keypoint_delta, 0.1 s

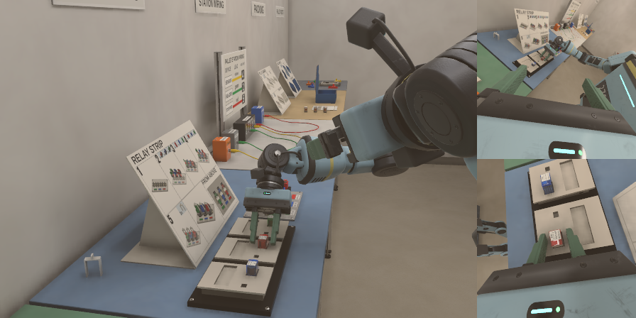R 46 489 1003, -16 73 -66, -97 -1 24, 38. L 138 117 507, -11 34 93, 93 -29 21, 110. Base. Camera 542, -1 28 96, 100 3 0

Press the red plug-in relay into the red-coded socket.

R500500500463500509537500491 L500500500 B500500500
